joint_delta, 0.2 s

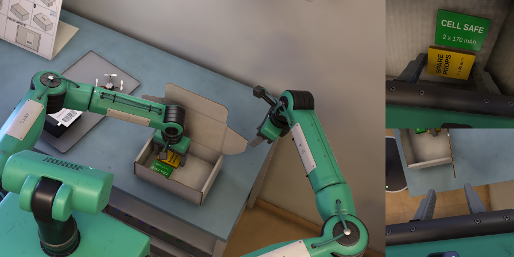R joints 103 46 -98 87 -65 79 -52, 653 -232 1088, 0 34 -94, 100 1 0, 50. L joints 80 17 -99 83 82 -77 69, 608 16 837, 0 0 -100, -1 100 0, 83. Torso joints 644. Base. Camera -258 -373 2356, 54 20 -82, 45 -89 8

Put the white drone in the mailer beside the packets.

L500501500501500500500505 B500500500
